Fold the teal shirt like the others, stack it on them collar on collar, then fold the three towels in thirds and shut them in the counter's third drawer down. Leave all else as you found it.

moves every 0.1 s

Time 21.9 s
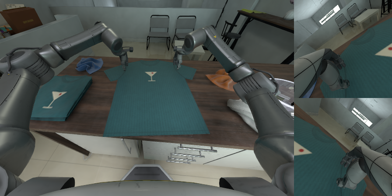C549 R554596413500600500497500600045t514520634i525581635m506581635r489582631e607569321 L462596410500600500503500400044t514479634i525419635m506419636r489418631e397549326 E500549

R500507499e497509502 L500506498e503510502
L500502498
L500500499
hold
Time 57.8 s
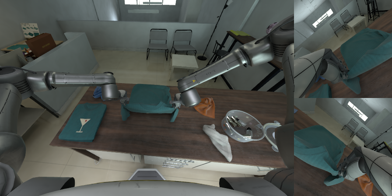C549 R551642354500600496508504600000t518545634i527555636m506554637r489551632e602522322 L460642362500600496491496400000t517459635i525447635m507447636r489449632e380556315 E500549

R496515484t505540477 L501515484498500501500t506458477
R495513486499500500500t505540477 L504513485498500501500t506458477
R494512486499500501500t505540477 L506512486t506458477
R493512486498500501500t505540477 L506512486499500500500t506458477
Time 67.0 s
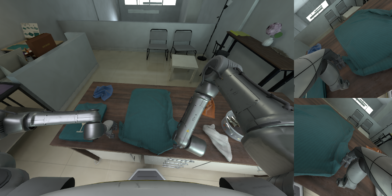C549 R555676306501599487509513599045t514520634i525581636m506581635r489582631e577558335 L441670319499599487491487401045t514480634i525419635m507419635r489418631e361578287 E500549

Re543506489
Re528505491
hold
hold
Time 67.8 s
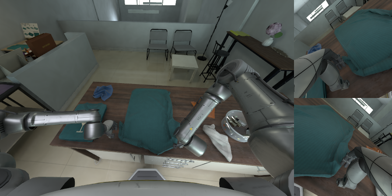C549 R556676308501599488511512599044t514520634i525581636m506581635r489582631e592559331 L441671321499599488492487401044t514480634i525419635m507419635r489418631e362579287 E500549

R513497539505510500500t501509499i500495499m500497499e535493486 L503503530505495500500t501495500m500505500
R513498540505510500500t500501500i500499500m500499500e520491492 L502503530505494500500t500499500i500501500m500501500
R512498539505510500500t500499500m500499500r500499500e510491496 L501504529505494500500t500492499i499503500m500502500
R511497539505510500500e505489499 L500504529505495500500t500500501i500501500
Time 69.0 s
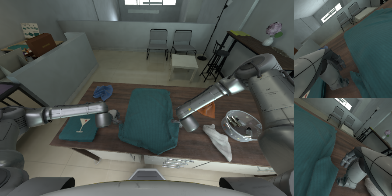C549 R564674340500600500538500593040t514523634i525578636m506579635r489579631e602553326 L442674345500600500506500400034t514475634i525424635m507424635r489423631e368584294 E500549

L500500500
hold
hold
hold
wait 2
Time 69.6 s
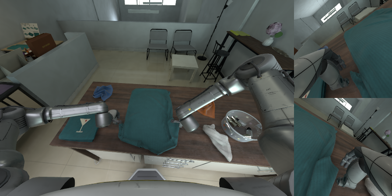C549 R564674340500600500538500593040t514523634i525578636m506579635r489579631e602553326 L442674346500600500506500400034t514475634i525424635m507424635r489423631e368584293 E500549

Re501500500 Le500502502
hold
R501498499e502500499 Le499505502
Re502499499 Le499505502
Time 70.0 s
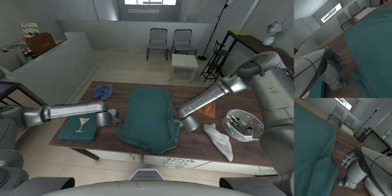C549 R564671340500600500538500593040t514523634i525578636m506579635r489579631e602550326 L442671345500600500506500400034t514475634i525424635m507424635r489423631e368582294 E500549

Re502501499 Le498506502
Re502501499 L501497499e498505503
Re502501498 L501498499e498507503
R500499499e503501498 Le498508502
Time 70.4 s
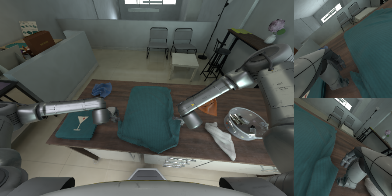C549 R564664340500600500538500593040t514523634i525578636m506579635r489579631e604544325 L442664346500600500506500400034t514475634i525424635m507424635r489423631e367578294 E500549

Re503501497 Le498508502
Re503502497 Le498508503
Re503501496 Le498509503
Re504501495 Le497509502
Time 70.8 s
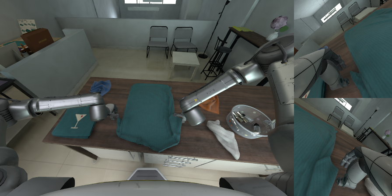C549 R564655340500600500538500593040t514523634i525578636m506579635r489579631e605535324 L442655346500600500506500400034t514475634i525424635m507424635r489423631e365572295 E500549

Re504502494 Le498509502
Re504502494 Le498509502
Re503501494 Le498509502
Re503502493 Le498510502
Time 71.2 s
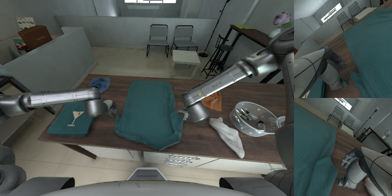C549 R564645340500600501538500593040t514523634i525578636m506579635r489579631e607526321 L442645346500600500506500400034t514475634i525424635m507424635r489423631e364566295 E500549

Re504502492 Le499509502
Re504502492 Le499509501
Re503502492 Le499509501
Re503502493 Le499508501
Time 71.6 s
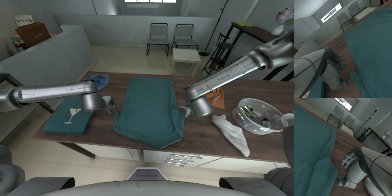C549 R564636340500600500538500593040t514523634i525578636m506579635r489579631e609518318 L442636346500600500506500400034t514475634i525424635m507424635r489423631e362560295 E500549

Re503503493 L500500499e500507501
Re502502494 Le500507501
R501501499e502503494 Le500507501
Re502503494 Le500506501
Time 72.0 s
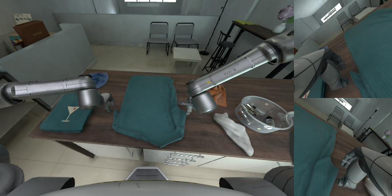C549 R564630340500600500538500593040t514523634i525578636m506579635r489579631e610513315 L442630346500600500506500400034t514475634i525424635m507424635r489423631e362557295 E500549

hold
Re501502497 L501500499e501504501
R500500499 Le500504501
hold
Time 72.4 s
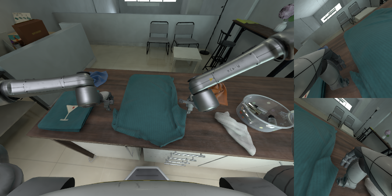C549 R564627340500600500538500593040t514523634i525578636m506579635r489579631e611511313 L442627346500600500506500400034t514475634i525424635m507424635r489423631e362555295 E500549

hold
hold
hold
R500500499e506507499
Re519520494
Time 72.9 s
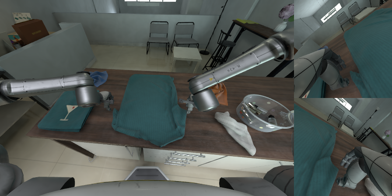C549 R564627340500600500538500593040t514523634i525578636m506579635r489579631e612511313 L442627346500600500506500400034t514475634i525424635m507424635r489423631e362555295 E500549

Re530530489
Re532534487
Re530537486
Re527536486
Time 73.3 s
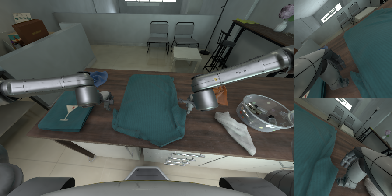C549 R564627340500600500538500593040t514523634i525578636m506579635r489579631e624525308 L442627346500600500506500400034t514475634i525424635m507424635r489423631e361555295 E500549

Re522534487
Re520534487
Re517537487
Re515536487
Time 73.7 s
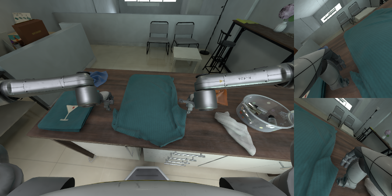C549 R564627340500600500538500593040t514523634i525578636m506579635r489579631e632539302 L442627346500600500506500400034t514475634i525424635m507424635r489423631e362555295 E500549

Re512535488
Re511536487 Le501502501
Re509538487
Re507538487
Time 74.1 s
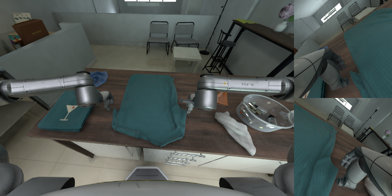C549 R564627340500600500538500593040t514523634i525578636m506579635r489579631e637554296 L442627346500600500506500400034t514475634i525424635m507424635r489423631e362556295 E500549

Re505529490
hold
hold
hold
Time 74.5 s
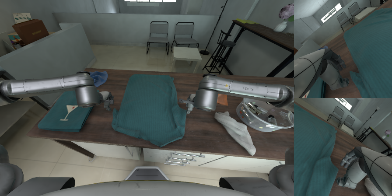C549 R564627340500600500538500593040t514523634i525578636m506579635r489579631e638562294 L442627346500600500506500400034t514475634i525424635m507424635r489423631e361556295 E500549

R500512502500505500500 L502512500
R501525505500511500500 L504524500501499500500
R501532507500514500500 L504531501
R500530507500513500500 L504529501
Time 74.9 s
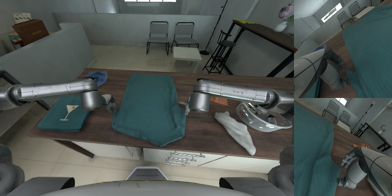C549 R565635342500600500549500587040t514523634i525578636m506579635r489579631e635569296 L443635346500600500507500400034t514475634i525424635m507424635r489423631e363562296 E500549

R500521503500508500500 L503521499
R500512500 L501511498
R500507498 L500507498
R500507498 L500507498
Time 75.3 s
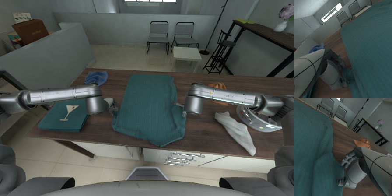C549 R565642343500600499555501583040t514523634i525578636m506579635r489579631e632574297 L444642346500600500507500400034t514475634i525424635m507424635r489423631e364566296 E500549

R500507500 L500507499
R500507500 L500506500
R500504499 L500504499
hold
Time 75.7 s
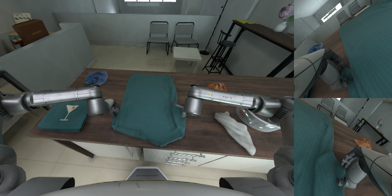C549 R565645344500600500555501583040t514523634i525578636m506579635r489579631e632575297 L444645347500600500507500400034t514475634i525424635m507424635r489423631e365568297 E500549

hold
L500501500
Rt500500501i500498500m500498500r500498500 Li500501500m500501500r500502500
Rt501503501i500495500m500495500r500495500 Lt501497500i500504500m500504500r500505500
Rt501504500i500495500r500495500 Lr500505500
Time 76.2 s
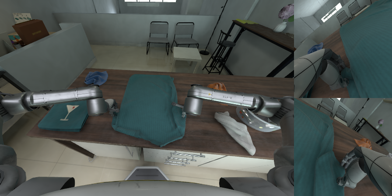C549 R564645344499600499555501583036t514524634i525575636m506576635r489576631e632575298 L444645347500600500507500400031t515474634i525427635m507427635r489426631e365568297 E500549

Rt501505500i500495500m500495500r500495500 Li500504500m500504500r500505500
Rt501505500i500495500m500495500r500495500 Lt500497500i500504500m500504500r500505500
R501503500i500495500m500495500r500495500 Lt500497500i500504500m500504500r500505500
Rt501506500i500494500m500495500r500495500 Lt501496500i500504500m500504500r500505500
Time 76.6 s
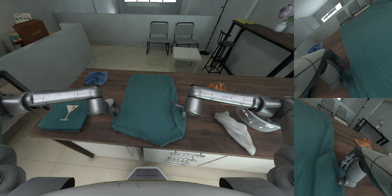C549 R564645344499600499555501583029t514525635i525569636m506570635r489570631e632575298 L444645347500600500507500400024t515472634i525432635m507431635r489433631e365568297 E500549

Rt500502500i500494500m500495500r500495500 Li500504500m500504500r500505500
Ri500494500m500495500r500495500 Lt501496500i500504500m500504500r500505500
Ri500494500m500495500r500495500 Lt501496500i500504500m500504500r500505500
Ri500494500m500495500r500495500 Lt501495500i500504500m500504500r500505500
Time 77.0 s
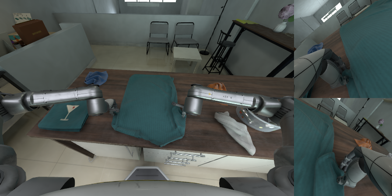C549 R564645344499600499555501583022t514525635i525562636m506564635r489563631e632575298 L444645347500600500507500400017t515469634i525436635m507436635r489439632e365568297 E500549

Ri500494500m500495500r500495500 Lt501495500i500505500m500504500r500505500
Ri500493500m500495500r500495500 Lt501495500i500505500m500504500r500505500
Ri500493499m500495500r500495500 Lt501495500i500505500m500504500r500506500
Ri500493499m500495500r500495500 Lt501494500i500505500m500504500r500506500
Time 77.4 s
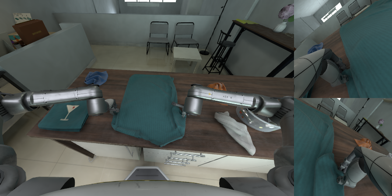C549 R564645344499600499555501583016t514525635i525556636m506558636r489558632e632575298 L444645347500600500507500400009t516466634i525441636m507441635r489444632e365568297 E500549

Rm500494500r500494500 Lt501494500i500505500m500505500
Rm500494500r500495500 Lt501493500i500506499m500505500
Rt502514497i499497499m500498498 Lt500498500m500505500
Rt503530492i497489495m500495496 Lt501495499i499502499m500501499
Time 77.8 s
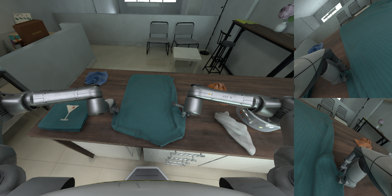C549 R564645344499600499555501583006t515529634i525550634m506552635r489552632e632575298 L444645347500600500507500400003t516464636i526446636m507445636r489449632e365568297 E500549

Rt505543483i494481490m499492494 Lt503479493i497510496m499506497
Rt505541481i494480489m499490494 Lt505464485i495518492m499510495
Rt505540481 Lt506455477i493524488m499514493
Rt505539481i493479488m499490495 Lt506456477
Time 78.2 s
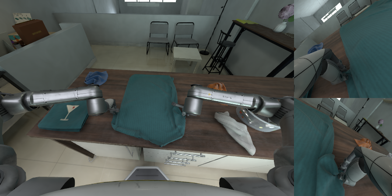C549 R564645344499600500555501583000t516535633i524551635m507551634r489551632e632575298 L444645347500600500507500400000t516462635i525447636m510445636r489449632e365568297 E500549

Rt505540481i493478488m498489495 Lt506455476i494525487
Rt505540481 Lt506455476
Rt505541481m497488494 Lt506455476m496514492
Rt505542480 Lt506455476
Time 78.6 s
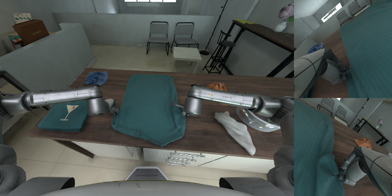C549 R564645344499600500555501583000t516535633i525551635m507551635r489551632e632575298 L444645347500600500507500400000t516462635i525446636m506445636r489449632e365568297 E500549

Rt505542480 Lt506455476i493525487
Rt505541480 Lt506455477
Rt505541480 Lt506455477
R502499499t505541480 L498498499500499500500t506455476
R504494498t505541480 L496494499500498500500t506456477
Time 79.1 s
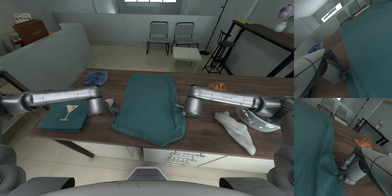C549 R564645344499600500555501583000t516536634i526551635m505550634r489551632e632575298 L444645347500600500507500400000t517461635i526446636m504447635r489449631e365568297 E500549

R505490497t505541480 L495490498500497500500t506457477
R505487496t505540480 L495487497500496500500t506457477
R508488493501503500500t505540480 L491488496500494500500t506457477
R513492490501508500500t505540480 L487493496500491500500t506457477
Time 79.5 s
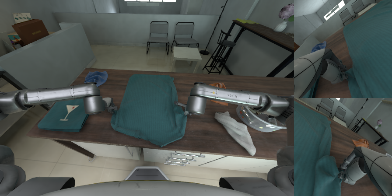C549 R567640342500600500557500582000t516537634i526552635m505550635r489551632e635571295 L441640346500600500513500401000t517460635i526446636m504448634r489449631e363565295 E500549

R516496488500511500500t505540480 L484496495500489500500t506457477
R517497488499512500500t505540480 L484497494500488501500t506457477
R517497488500512500500t505540480 L483496494500488501500t506457477m501510495
R516497487500512499500t505540480 L484496495500488500500t506457477
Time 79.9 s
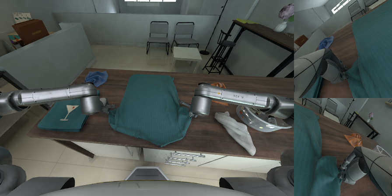C549 R574639337499600500570500572000t516537634i526552635m505550635r489551632e637570292 L434639344500600500530500405000t517460635i526446636m504449634r489449631e361564293 E500549

R517496487500512499500t505540480 L484496494500488500500t506457477
R517496487500512500500t505540480 L483496494500488500500t506456477m500511494
R514497486499511500500t505540480 L484497493500489500500t506456477
R512498484499509500500t505540480e503491497 L486498490500489501500t506456477
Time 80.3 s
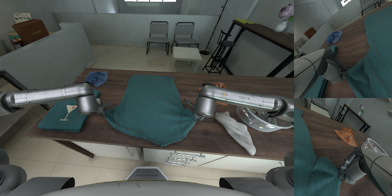C549 R581637332499600500581500559000t516537634i526552635m505550635r489551632e640569288 L427637342501600500546500411000t517460635i526446636m508448635r489449631e359562290 E500549

R510499484500509500500t505540480e504490498 L487499489500488501500t506456476m498512493
R510499484500509499500t505540480e503492499 L487499489500488500500t506456476m497513493
R510499483500508499500t505540480e503490499 L486499488500488500500t506456476
R510499483500508500500t505540480e503491497 L486499488500488500500t506456476
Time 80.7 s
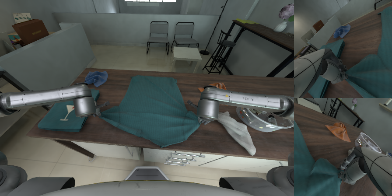C549 R585637325500600501588500548000t516537634i526552635m505550635r489551632e642565287 L421637337501600501561500421000t517460635i526446636m507448635r489449631e358562287 E500549

R510499483500508500500t505540480e503495495 L486499488500488501500t506456476
R510499482499509500500t505540480e504494495 L487499489500488501500t506456476
R507499488499506500500t505540480e501495498 L491499492500492500500t506456476
R503499494t505540480 Lt506456476
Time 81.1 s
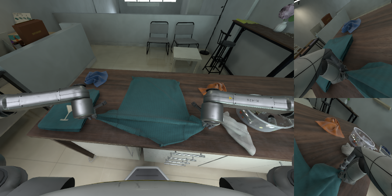C549 R589637319499600500592500538000t516537634i526551635m505550635r489551632e643562285 L416637334500600501572500431000t517460635i526446636m507448635r489449631e356562285 E500549

Rt505540480 Lt506456476
Rt505540480 L499499499t506456476
Rt505540480 Lt506456476
Rt505540480 Lt506456476
Rt505540480 Lt506456476
Rt505540480 Lt506456476
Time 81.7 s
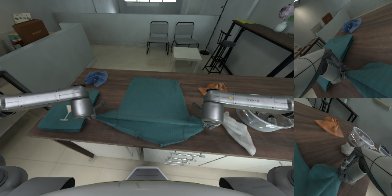C549 R589637319500600500593500538000t516537634i526551635m505550635r489551632e643562285 L416637333500600501573500431000t517460635i526446636m507448635r489449632e356562285 E500549

Rt505540480 Lt506456476
Rt505540480 Lt506456476
Rt505540480 Lt506456476
Rt505540480 Lt506456476
Rt505540480 Lt506456476
Rt505540480 Lt506456476
Rt505540480 Lt506456476
Rt505540480 Lt506456476
Rt505540480 Lt506456476
Rt505540480 Lt506456476
Rt505540480 Lt506456476
Rt505540480 Lt506456476
Rt505540480 Lt506456476
Rt505540480 Lt506456476
Rt505540480 Lt506456476
Rt505540480 Lt506456476
R501500499t505540480 L500500499t506456476
R500503494500498500500t505540480 L500503495t506456476
R500506489500495499500t505540480 L499506490499500501500t506456476
R499508486500493499500t505540480 L499508487t506456476
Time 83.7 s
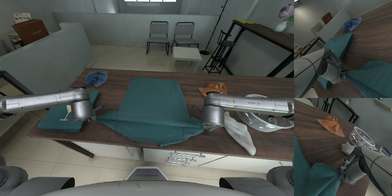C549 R589639316500600500591500542000t516537634i526552635m505550635r489551632e644562284 L416639330500600500573500431000t517460635i526446636m507448635r489449632e356563285 E500549

R499508486500493500500t505540480 L500507487t506456476
R498506488500495500500t505540480 L500506489t506456476
R499505489500497500500t505540480 L500505490t506456476
R499504490500498500500t505540480 L500504491t506456476
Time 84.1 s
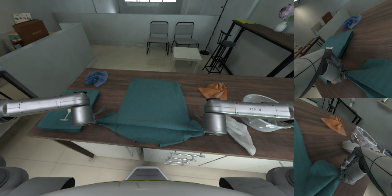C549 R588641312500600500588500547000t516537634i526552635m505550635r489551632e644564282 L416641327500600500573500431000t517460635i526446636m507448635r489449632e356565284 E500549

R499504490500498500500t505540480 L500503492t506456476
R498504490500497500500t505540480 L500503492t506456476
R498503491t505540480 L500504492t506456476
R499502494500499500500t505540480 Lt506456476
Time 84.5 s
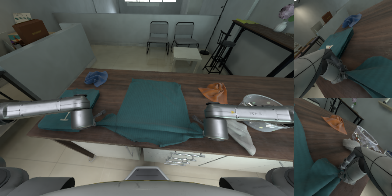C549 R587643308500600500586500550000t516537634i526552635m505550635r489551632e645565281 L416643323500600500573500431000t517460635i526446636m507448635r489449631e356566283 E500549

Rt505540480 Lt506456476
Rt505540480 Lt506456476
Rt505540480 Lt506456476
Rt505540480 Lt506456476
Rt505540480 Lt506456476
Rt505540480 Lt506456476
Rt505540480 Lt506456476
Rt505540480 Lt506456476
Rt505540480 Lt506456476
Rt505540480 Lt506456476
Rt505540480 Lt506456476
Rt505540480 Lt506456476
Rt505540480 Lt506456476
Rt505540480 Lt506456476
Rt505540480 Lt506456476
Rt505540480 Lt506456476
Rt505540480 Lt506456476
Rt505540480 Lt506456476
Rt505540480 Lt506456476
Rt505540480 Lt506456476
Rt505540480 Lt506456476
Rt505540480 Lt506456476
Rt505540480 Lt506456476
Rt505540480 Lt506456476
Rt505540480 Lt506456476
Rt505540480 Lt506456476
Rt505540480 Lt506456476
Rt505540480 Lt506456476
Rt505540480 Lt506456476
Rt505540480 Lt506456476
R501498501t505540480 L500498501t506456476
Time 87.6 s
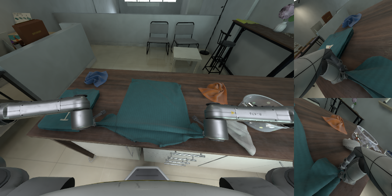C549 R587643308500600500586500550000t516537634i526552635m505550635r489551632e645565281 L416643323500600500573500431000t517460635i526446636m507448635r489449632e356566283 E500549

R501494506t505540480 L501494506t506456476
R501490511t505540480 L501490511t506456476
R501489513t505540480 L501489513t506456476
R501489513501499500500t505540480 L501489512t506456476
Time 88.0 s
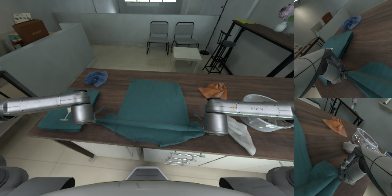C549 R588640313500600500586500551000t516537634i526552635m505550635r489551632e645563282 L416640328500600500573500431000t517460635i526446636m507448635r489449632e356565284 E500549

R501489512t505540480 L501489512t506456476
R501492514t505540480 L502491514t506456476
R501497517t505540480 L502497517t506456476
R501501519t505540480 L502502520t506456476
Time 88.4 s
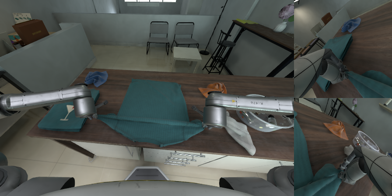C549 R588638320500600500586500551000t516537634i526552635m505550635r489551632e644560284 L417638335500600499573500431000t517460635i526446636m507448635r489449632e358564287 E500549

R501503521t505540480 L502503521t506456476
R501503521t505540480 L502503520t506456476
R501503520t505540480 L502503520t506456476
R501503517t505540480 L502504518t506456476
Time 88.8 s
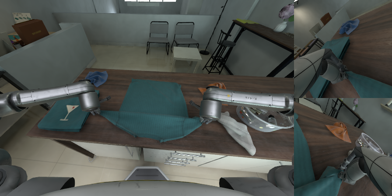C549 R588639328500600500586500551000t516537634i526552635m505550635r489551632e643561286 L418639344499600499573500431000t517460635i526446636m507448635r489449632e360565291 E500549

R501505513t505540480 L502505514t506456476
R501506509t505540480 L501505510t506456476
R501506507t505540480 L501505508t506456476
R500506507t505540480 L501506508t506456476
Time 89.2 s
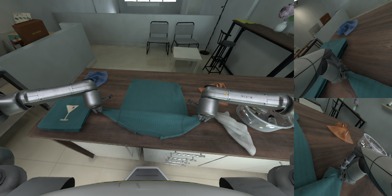C549 R589642332500600500586500551000t516537634i526552635m505550635r489551632e642562288 L419641348500600499573500431000t517460635i526446636m507448635r489449632e362568293 E500549

R500506508t505540480 L501506509t506456476
R501504507t505540480 L500505507t506456476
R501502503t505540480 L500502503t506456476
R500500500t505540480 Lt506456476
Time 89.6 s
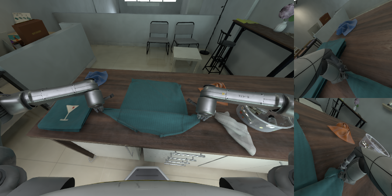C549 R589644335500600500586500551000t516537634i526552635m505550635r489551632e641564288 L419644351500600499573500431000t517460635i526446636m507448635r489449632e364569295 E500549

Rt505540480 Lt506456476
Rt505540480 Lt506456476
Rt505540480 Lt506456476
Rt505540480 Lt506456476
Rt505540480 Lt506456476
R499500497t505540480 L500500497t506456476
R498501495t505540480 L501501494501499499500t506456476
